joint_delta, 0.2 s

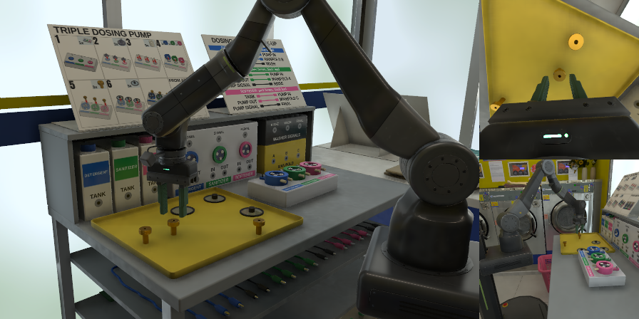R joints -13 49 78 0 53 99, 612 60 67, -1 0 -100, 100 6 -1, 41. Torso joints 468. Base. Camera 93 826 418, 40 -88 -24, -91 -42 1

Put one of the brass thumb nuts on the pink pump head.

R501500501500499499500 B500500500
